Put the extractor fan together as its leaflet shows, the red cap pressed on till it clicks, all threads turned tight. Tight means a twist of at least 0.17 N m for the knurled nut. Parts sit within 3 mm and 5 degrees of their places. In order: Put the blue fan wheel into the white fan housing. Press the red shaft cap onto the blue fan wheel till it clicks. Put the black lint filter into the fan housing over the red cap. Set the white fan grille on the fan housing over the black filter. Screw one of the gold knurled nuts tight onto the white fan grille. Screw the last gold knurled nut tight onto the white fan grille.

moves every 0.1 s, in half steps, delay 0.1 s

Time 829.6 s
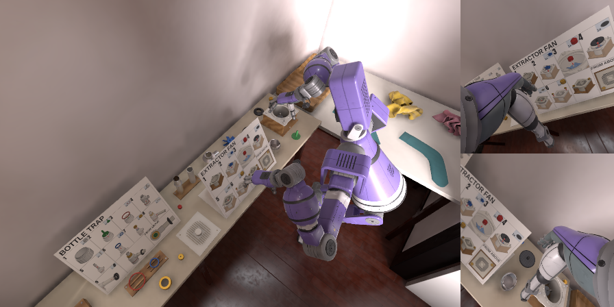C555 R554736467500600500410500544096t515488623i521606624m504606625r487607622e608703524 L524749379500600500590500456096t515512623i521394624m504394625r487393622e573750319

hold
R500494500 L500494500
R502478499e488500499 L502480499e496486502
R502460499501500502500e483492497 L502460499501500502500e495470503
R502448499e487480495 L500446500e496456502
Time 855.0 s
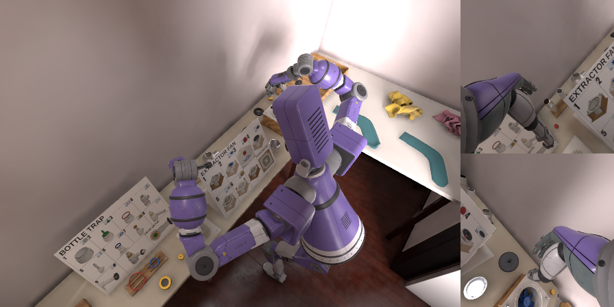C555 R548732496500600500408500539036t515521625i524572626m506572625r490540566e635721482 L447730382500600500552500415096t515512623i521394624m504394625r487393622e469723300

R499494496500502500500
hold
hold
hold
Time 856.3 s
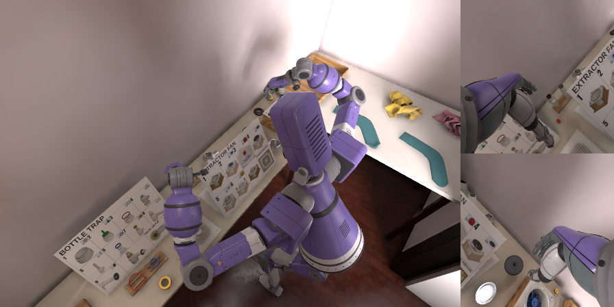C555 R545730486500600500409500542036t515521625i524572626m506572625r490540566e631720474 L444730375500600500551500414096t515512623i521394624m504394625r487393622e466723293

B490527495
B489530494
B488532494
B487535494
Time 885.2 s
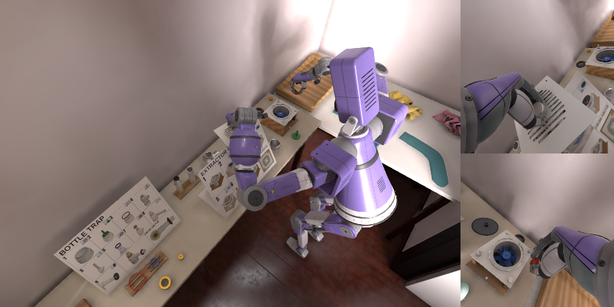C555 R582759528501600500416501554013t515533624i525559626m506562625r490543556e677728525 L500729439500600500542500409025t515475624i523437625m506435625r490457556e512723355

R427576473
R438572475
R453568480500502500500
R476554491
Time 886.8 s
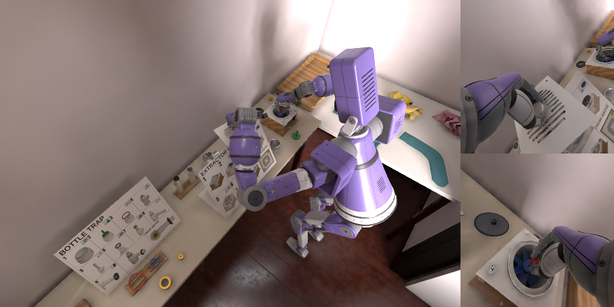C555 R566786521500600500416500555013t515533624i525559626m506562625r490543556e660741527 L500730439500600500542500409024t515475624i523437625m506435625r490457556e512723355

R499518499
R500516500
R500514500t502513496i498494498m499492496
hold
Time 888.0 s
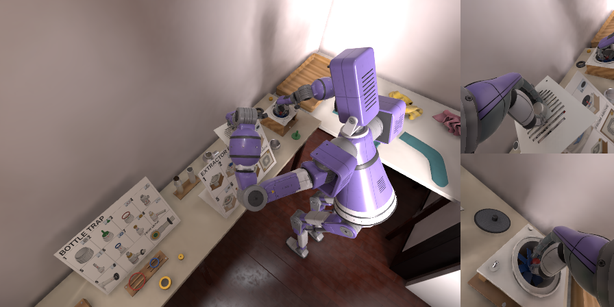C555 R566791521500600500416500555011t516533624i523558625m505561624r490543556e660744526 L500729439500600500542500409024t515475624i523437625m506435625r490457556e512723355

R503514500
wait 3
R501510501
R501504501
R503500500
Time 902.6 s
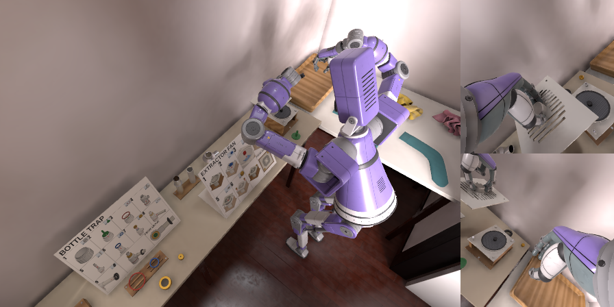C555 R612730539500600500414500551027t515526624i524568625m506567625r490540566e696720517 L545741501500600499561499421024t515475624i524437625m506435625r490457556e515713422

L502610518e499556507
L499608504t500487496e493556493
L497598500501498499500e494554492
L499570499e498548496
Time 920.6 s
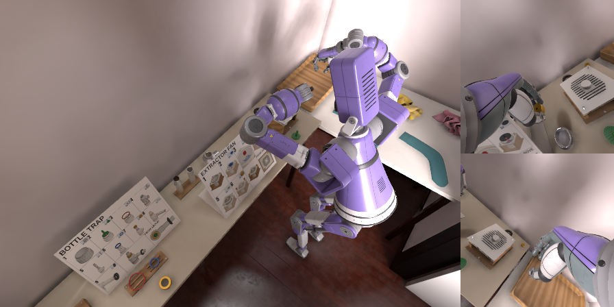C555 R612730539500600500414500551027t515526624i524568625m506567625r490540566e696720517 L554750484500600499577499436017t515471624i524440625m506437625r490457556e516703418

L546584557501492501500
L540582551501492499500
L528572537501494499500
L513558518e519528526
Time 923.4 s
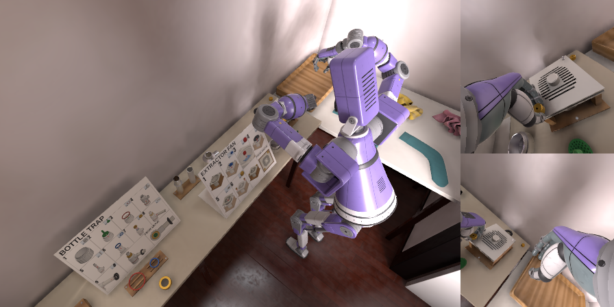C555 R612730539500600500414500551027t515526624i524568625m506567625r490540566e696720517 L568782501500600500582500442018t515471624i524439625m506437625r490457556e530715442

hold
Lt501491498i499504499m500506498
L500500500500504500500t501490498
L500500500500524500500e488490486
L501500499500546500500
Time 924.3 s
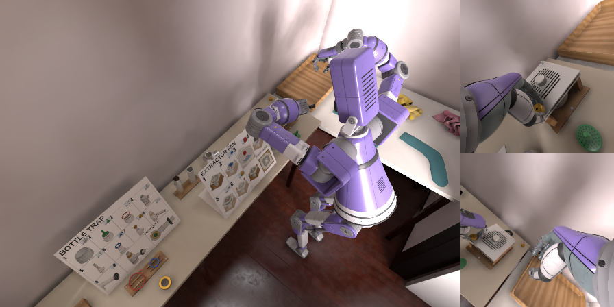C555 R612730539500600500414500551027t515526624i524568625m506567625r490540566e696720517 L568782501499600500539500408017t516471625i524440625m506438626r490457556e522713433

L501500499500596500500t500487496m500508497
L501500499499588499500t500486496i499506498e489474471
L501500499499578499500
L500498500501572499500i499505498
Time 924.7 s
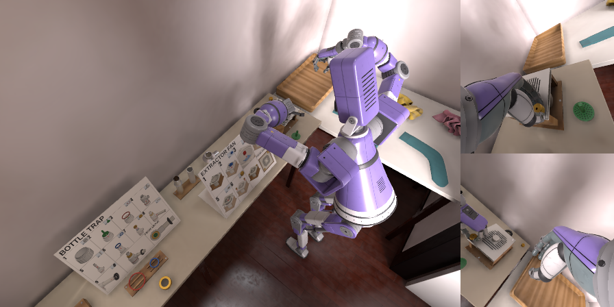C555 R612730539500600500414500551027t515526624i524568625m506567625r490540566e696720517 L568783500500600499473499404017t515471624i524440625m506438625r490457556e516710423

R500500500 L500498500501566499500
L500498500501562499500
L500498500501554499500
L500498500501538499500
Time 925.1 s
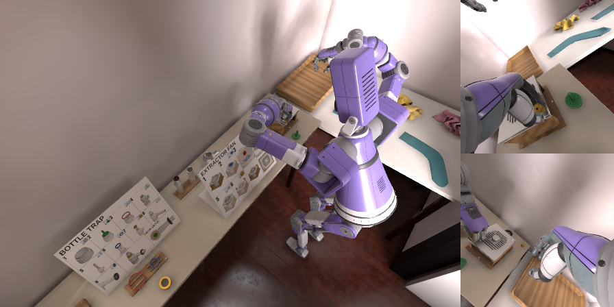C555 R612730539500600500414500551027t515526624i524568625m506567625r490540566e696720517 L568783500500600500434500425017t516471624i523440625m506438625r490457556e515713421

hold
hold
hold
L501500501499500501500t499490497i499503499m500505498
L500500500499496501500t500497500i500501500m500502500
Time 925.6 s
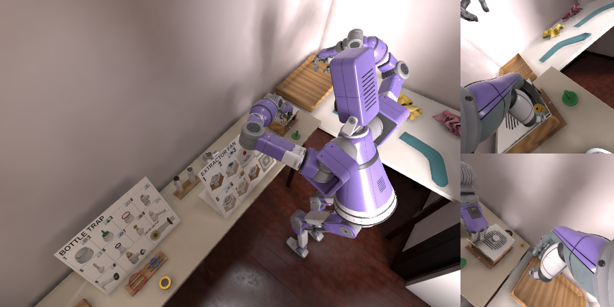C555 R612730539500600500414500551027t515526624i524568625m506567625r490540566e696720517 L568783500501600501425501434017t516471624i523440625m506438625r490457556e514718422

L500500500499478501500t500501500i500499500m500499500
L500500500500456500500t500501500i500499500m500498500
L500500500500442500500t500501500i500498500
Re500498500 L501500499500438500500t500502500i500497500m500498500e506466500
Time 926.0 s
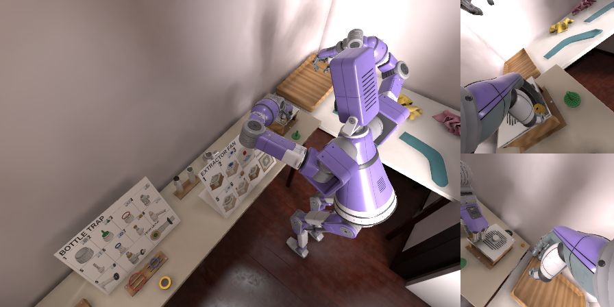C555 R612730539500600500414500551027t515526624i524568625m506567625r490540566e696720517 L568783500500600500436500423021t516473625i524439625m506437626r490457556e515714421

L501502499499432501500t500503500i500496500m500497500e497514500
L500502500500416500500i500497500e493560507
L497498503503402500500t500501500
L499498501503396500500i500498500m500498500r500501503
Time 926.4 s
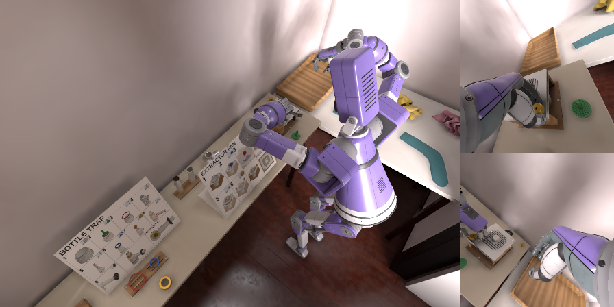C555 R612730539500600500414500551027t515526624i524568625m506567625r490540566e696720517 L568783500500600499481499402027t516476625i524435625m506433626r490457556e515715422

L500496503501394501500t500499500r500502506
L501500501499394501500i500498500r500503507e551508575
L499502501499392501500r500502506e565504580
Re500504500 L500500500499392501500t499499499e569498576
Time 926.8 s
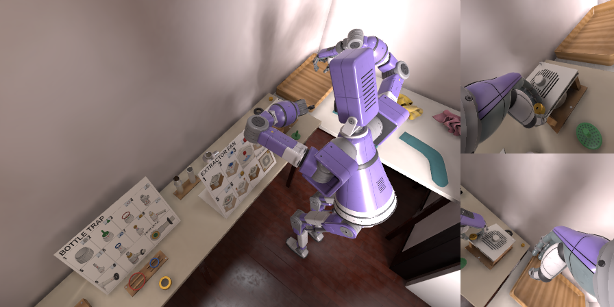C555 R612730539500600500414500551027t515526624i524568625m506567625r490540566e696720517 L568782500500600500552500415028t516475625i524433625m506431626r490459562e521719433

L499502499499394501500r500500502e570502568
L500502497497394500500t499500500e571490561
L500500497497394500500r500500501
L500498497499404501500e551532539
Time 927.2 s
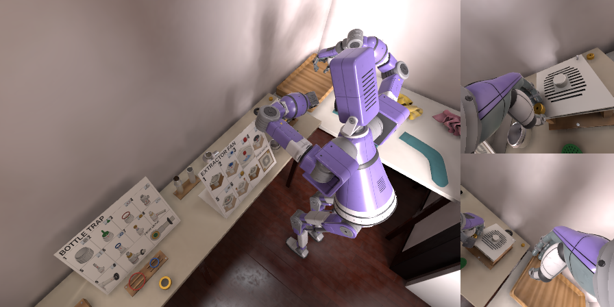C555 R612730539500600500414500551027t515526624i524568625m506567625r490540566e696720517 L567783500501600501596500473028t515474624i524432625m506431626r490460565e535719447

L500502497497420500500e541532530
L500502497497436500500e535506522
L501500499499454501500e527490515
L501500499500476500500
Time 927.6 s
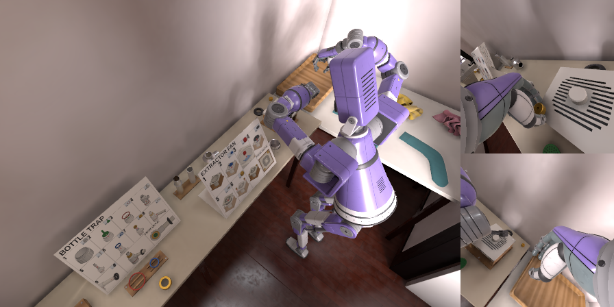C555 R612730539500600500414500551027t515526624i524568625m506567625r490540566e696720517 L567782500500600500595500532028t515475624i524432625m506431626r490460566e544723453

L500500500500492500500
hold
hold
Lt500496500i500502500m500504499
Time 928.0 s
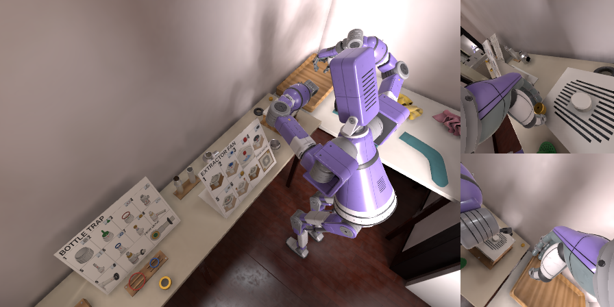C555 R612730539500600500414500551027t515526624i524568625m506567625r490540566e696720517 L567782500500600500591500542028t515475624i524432625m506431626r490460566e545722454

Lt500495500i500504500m500506499
Lt500495500m500506500
Lt500500499i500504500m500505500
Li500504500m500505500
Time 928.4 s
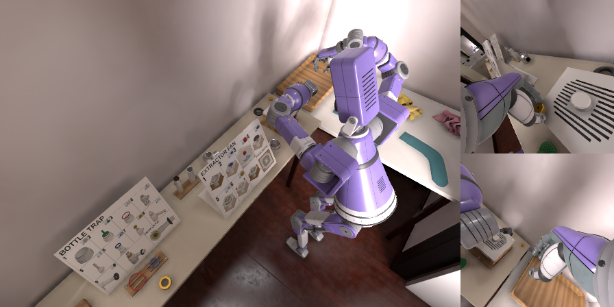C555 R612730539500600500414500551027t515526624i524568625m506567625r490540566e696720517 L567782500500600500591500542021t515472625i524435625m506437625r490460566e545722454

Li500504500m500500499
Lt500495500i500500499m500502499
Lt501489498i499502499m500504498r500499498
Lt501486497i499504499m500506498r500500497
Lt501490497i499504499m500505498r500500497
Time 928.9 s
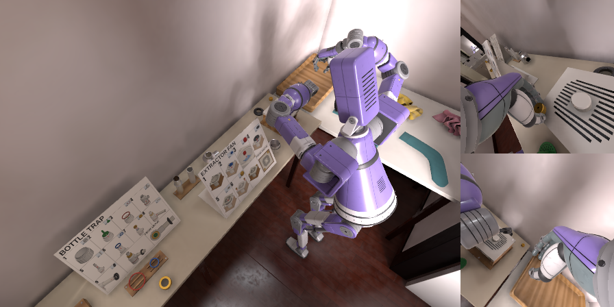C555 R612730539500600500414500551027t515526624i524568625m506567625r490540566e696720517 L567782500500600500591500542019t515471624i524437625m506438625r490460565e545722454

L500500500500504500500r500500497
L500500500500524500500r500500497
L499500501500548500500t500491498r500500497
L497500500500570500500e464494477
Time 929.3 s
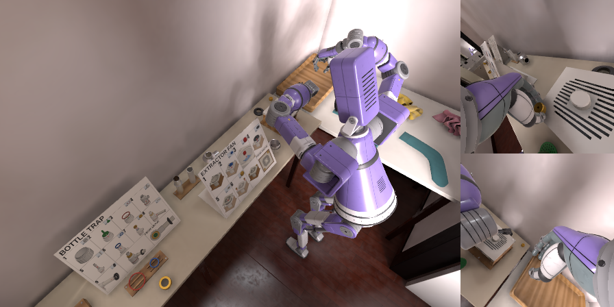C555 R612730539500600500414500551027t515526624i524568625m506567625r490540566e696720517 L567782500500600500593500536018t516471624i523437625m507438625r490460561e545722454

L499500501500586500500t500490498i500505499m499506498r500499497
L499500501500598500500t501488497
L499500501500604500500t501487496i499506498r500499498
L500500500500606500500t501486496m500507497r500499498e437474441
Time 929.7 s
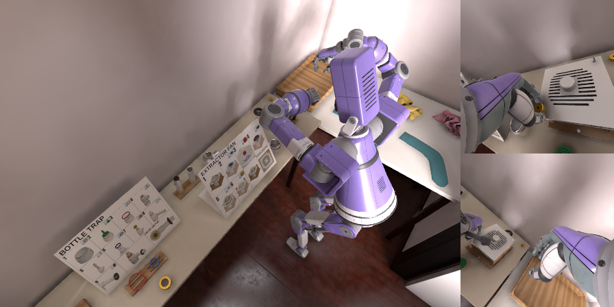C555 R612730539500600500414500551027t515526624i524568625m506567625r490540566e696720517 L567783500500600500598500479018t515471624i524438625m506439625r490459558e536719448

L500500500500608497500
L500500500500608497500r500499499
L500500500500608500500e440494424
L500500500500606500500
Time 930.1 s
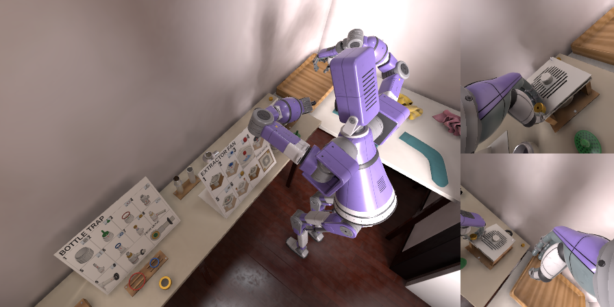C555 R612730539500600500414500551027t515526624i524568625m506567625r490540566e696720517 L567783500500600500557500417017t515470624i523438625m506439625r490458556e523716434

L501500501500604500500e461488436
L500500500500598497500
L500500500500582497500
L501500501500564497500
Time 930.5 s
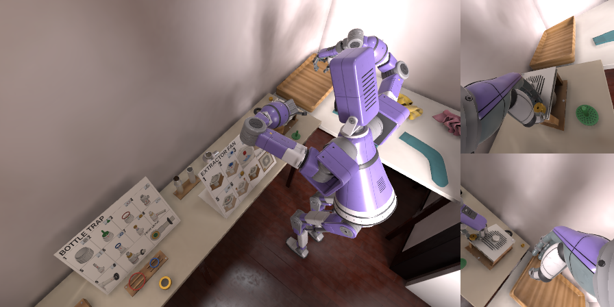C555 R612729539500600500414500551027t515526624i524568625m506567625r490540566e696720517 L567783500499600500486500401017t515470624i523437625m506439625r490457556e515713422

L501498501501546499500
L501498501501526499500
hold
Lt500491498i500504500m500504499
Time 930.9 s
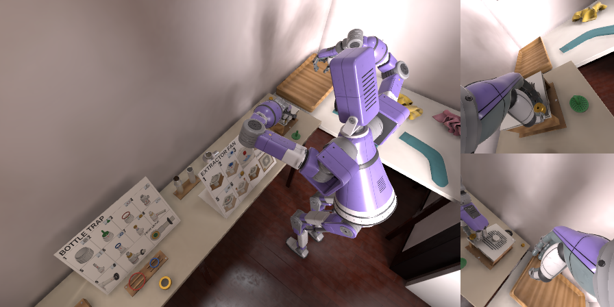C555 R612730539500600500414500551027t515526624i524568625m506567625r490540566e696720517 L567783500500600500453500412017t515470624i523437625m506439625r490457556e514713420

Lt500489497i500504499m500505498
Lt500492498i500503499m500504499
Lt500497499i499501499m500501499
L500500500499494501500t501500500i499499500m500499500
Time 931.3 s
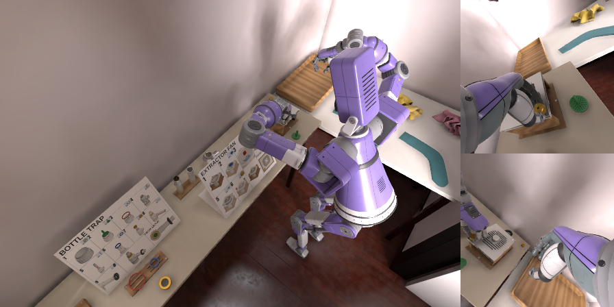C555 R612730539500600500414500551027t515526624i524568625m506567625r490540566e696720517 L567782500500600501453501412018t515471624i524438625m506439625r490457556e514713420

L500500500499476501500t500501500i500498500m500498500
L500502500499454501500t500501500i500498500m500498500
L501502499500434500500t500502500i500497500m500498500
L500500500500416500500t500502500m500498500e514502526
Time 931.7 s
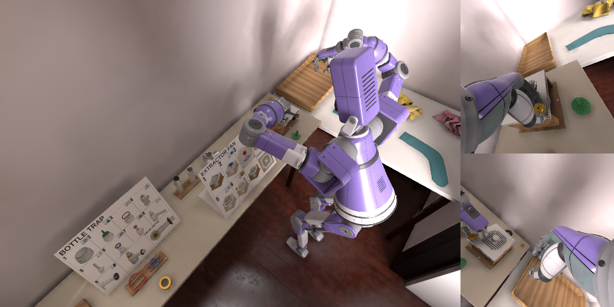C555 R612730539500600500414500551027t515526624i524568625m506567625r490540566e696720517 L567783500500600499468499405022t515473624i523436625m506437625r490457556e515712421

L500498500500404500500i500499500
L499498501501398501500e537504560
L500498500501396501500i500499500m500497500r500502504
L500500500501396501500r500503506e560504576
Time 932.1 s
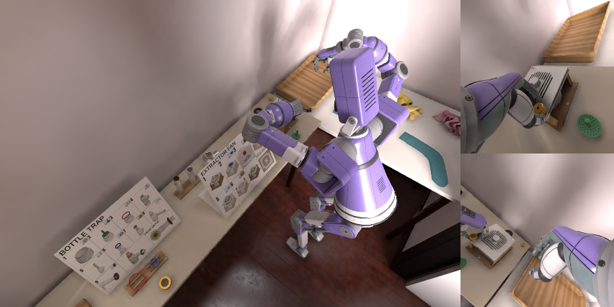C555 R612730539500600500414500551027t515526624i524568625m506567625r490540566e696720517 L567782500501600500531500405025t515474624i523434625m506435625r490457556e519713429

L500502500499396501500r500502507
L500500500499396501500i500499500r500500506
L503502497497396500500e563522562
L503502497497398500500e564514555
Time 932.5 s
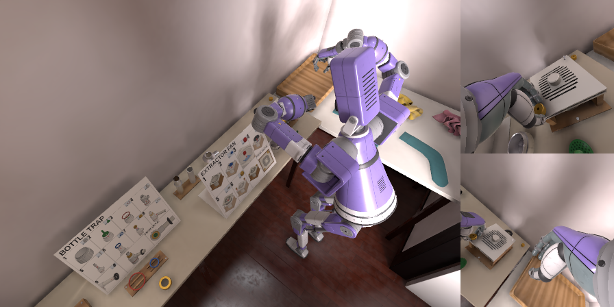C555 R612730539500600500414500551027t515526624i524568625m506567625r490540566e696720517 L567782500501600501587500451027t515475624i523433625m506432625r490460563e531716443

L501500499499408501500r500500501
L501498499499420501500
L501502499497436500500
L500502500497456500500
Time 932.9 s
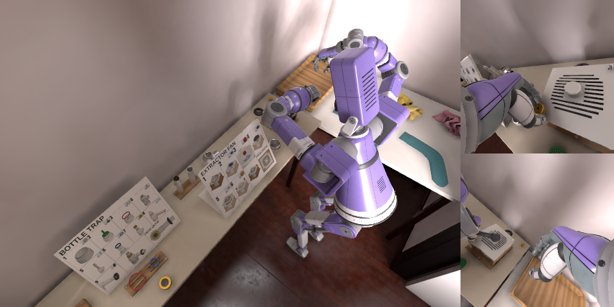C555 R612730539500600500414500551027t515526624i524568625m506567625r490540566e696720517 L567782500500600501599500515028t515475624i523432625m506432625r490460566e541720451

L500502500499476501500
hold
hold
Lt500496500i500502500m500503500
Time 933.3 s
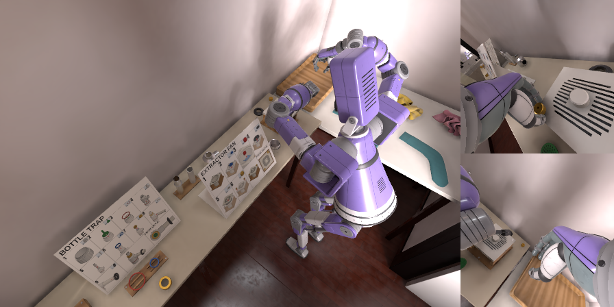C555 R612730539500600500414500551027t515526624i524568625m506567625r490540566e696720517 L567783500500600500594501535028t515475624i523432625m506432625r490460566e544723454

Lt500495500i500504500m500505500
Lt500495500m500505500
Lt501500500i500504500m500505500
Li500504500m500505500
Lt501496499i501500500m500501499
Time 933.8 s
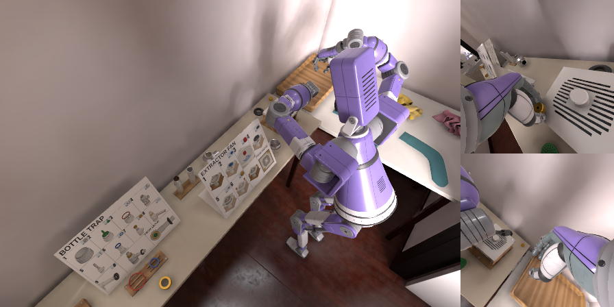C555 R612730539500600500414500551027t515526624i524568625m506567625r490540566e696720517 L567783500500600500594501535021t515472625i523436625m506437626r490460566e544723454

L500500500t501489497i500501499m500502498r500500499
Lt501484496i499504498m500504497r500500497
L500500500500504500500t501484496m500506498
L497498500500524500500t501486496i499506498r500500497
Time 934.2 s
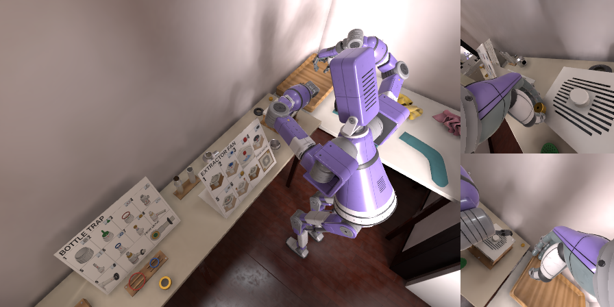C555 R612730539500600500414500551027t515526624i524568625m506567625r490540566e696720517 L567783500500600500594500534018t515470624i524436625m506437625r490460564e544723454

L497498500500548500500r500500497
L497500500500570500500m500506497e461496474
L497500500501586499500i499505499r500500497
L499500501501598499500
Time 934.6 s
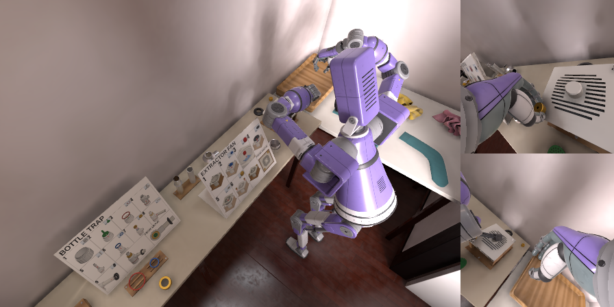C555 R612730539500600500414500551027t515526624i524568625m506567625r490540566e696720517 L567783500500600500600500505017t515470624i523437624m506438625r490460561e540721451

L499498501500606500500r500499497
L499498501500610500500e434476436
L499500501500610500500
L499500501501612499500r500499499e437488421
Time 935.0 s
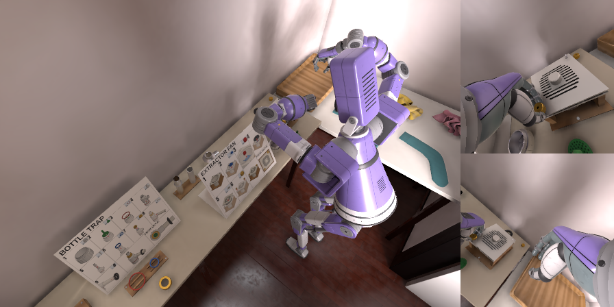C555 R612730539500600500414500551027t515526624i524568625m506567625r490540566e696720517 L567783500500600500579500438017t516470624i523437625m506438625r490459557e528718440

L501498501501606499500
L501498501501598499500
L501498501501584499500e470494450
L501498501501570499500
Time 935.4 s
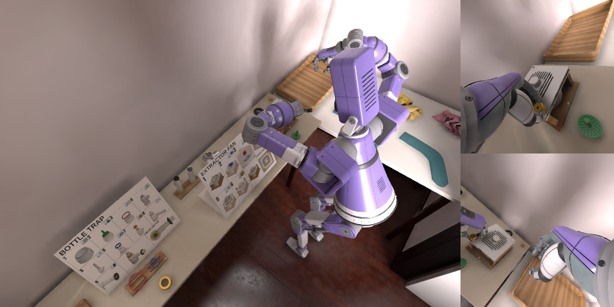C555 R612730539500600500414500551027t515526624i524568625m506567625r490540566e696720517 L567783500499600500516500401017t516470624i523437625m506438625r490458556e517716426

L501498501501548499500
L501498501500526500500t499487496m500506498r500499499
hold
L501498501500502500500
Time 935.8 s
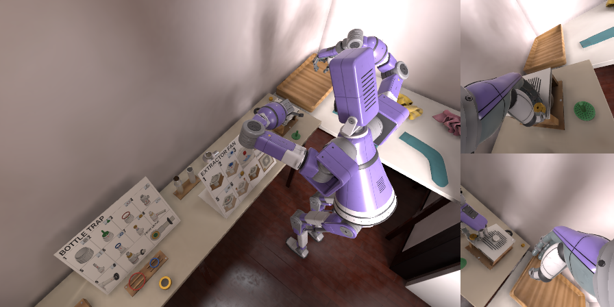C555 R612730539500600500414500551027t515526624i524568625m506567625r490540566e696720517 L567783500500600500479500402017t515470624i523437625m506438625r490457556e514715421

hold
hold
L501498501500498500500t500491498i500504499m500504499
L501500501500494500500t500497500i500501500m500501500
